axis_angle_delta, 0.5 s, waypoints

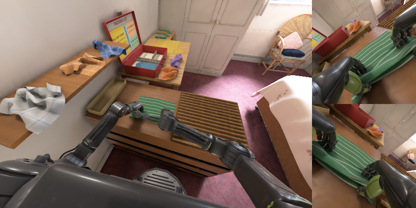R 464 50 715, 10 8 -99, 100 -3 10, 35, tips 15 22 124, 21 72 125, 4 72 125, -13 71 122, -28 74 109. L 481 213 715, 8 -10 -99, -98 16 -10, 37, tips 16 -20 125, 21 -72 125, 4 -73 126, -13 -73 122, -28 -74 109. Base. Head 12 50. Camera 97 17 1315, 63 13 -77, 21 -98 0

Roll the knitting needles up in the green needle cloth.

right position: 0.1 -0.2 1.5; rotation: -0.84 -0.04 0.54 2.1; gripper: 5.0; thumb: 0.0 -0.8 0.0; index: 0.0 0.8 0.0; middle: 0.0 0.8 0.0; ring: 0.0 0.9 0.0; little: 0.0 0.8 0.0
left position: 0.1 0.4 1.4; rotation: 0.84 0.05 -0.54 2.1; gripper: 5.0; thumb: -0.1 0.6 0.0; index: 0.0 -0.7 0.0; middle: 0.0 -0.6 0.0; ring: 0.0 -0.7 0.0; little: 0.0 -0.7 0.0
base: 0.0 0.0 0.0
head: -0.1 0.0
